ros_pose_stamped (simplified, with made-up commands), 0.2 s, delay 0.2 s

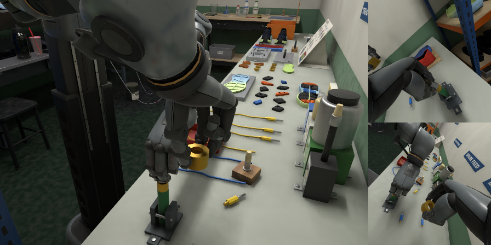R 687 -277 276, -1 -1 -100, -2 100 -1, 26, tips 17 26 123, 25 68 125, 6 69 124, -14 43 56. L 567 -223 148, 1 -4 -100, -32 95 -4, 9, tips 17 -30 124, 25 -59 125, 6 -53 125, -13 -41 66. Base. Camera 881 -530 487, -57 68 -46, 76 65 0
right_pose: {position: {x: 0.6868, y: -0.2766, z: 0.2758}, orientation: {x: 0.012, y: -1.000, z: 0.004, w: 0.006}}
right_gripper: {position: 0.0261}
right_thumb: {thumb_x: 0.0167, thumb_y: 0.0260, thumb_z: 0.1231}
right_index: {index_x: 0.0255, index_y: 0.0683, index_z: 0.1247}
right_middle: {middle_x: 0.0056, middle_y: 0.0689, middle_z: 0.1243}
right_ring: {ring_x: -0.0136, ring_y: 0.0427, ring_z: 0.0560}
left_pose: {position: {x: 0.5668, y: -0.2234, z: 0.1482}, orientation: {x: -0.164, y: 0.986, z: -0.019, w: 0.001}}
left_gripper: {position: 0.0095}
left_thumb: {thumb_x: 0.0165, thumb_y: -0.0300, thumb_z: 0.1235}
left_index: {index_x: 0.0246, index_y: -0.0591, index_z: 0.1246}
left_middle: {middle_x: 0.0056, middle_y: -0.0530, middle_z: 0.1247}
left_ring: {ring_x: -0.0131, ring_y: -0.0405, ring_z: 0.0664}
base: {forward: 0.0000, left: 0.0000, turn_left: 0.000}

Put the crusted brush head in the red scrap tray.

right_pose: {position: {x: 0.6865, y: -0.2765, z: 0.2763}, orientation: {x: 0.012, y: -1.000, z: 0.004, w: 0.006}}
right_gripper: {position: 0.0117}
right_thumb: {thumb_x: 0.0213, thumb_y: 0.0597, thumb_z: 0.1092}
right_index: {index_x: 0.0244, index_y: 0.0501, index_z: 0.1187}
right_middle: {middle_x: 0.0056, middle_y: 0.0522, middle_z: 0.1174}
right_ring: {ring_x: -0.0135, ring_y: 0.0428, ring_z: 0.0559}
left_pose: {position: {x: 0.5593, y: -0.2052, z: 0.1843}, orientation: {x: -0.182, y: 0.983, z: -0.028, w: 0.003}}
left_gripper: {position: 0.0000}
left_thumb: {thumb_x: 0.0195, thumb_y: -0.0550, thumb_z: 0.1145}
left_index: {index_x: 0.0236, index_y: -0.0433, index_z: 0.1192}
left_middle: {middle_x: 0.0056, middle_y: -0.0450, middle_z: 0.1187}
left_ring: {ring_x: -0.0132, ring_y: -0.0406, ring_z: 0.0618}
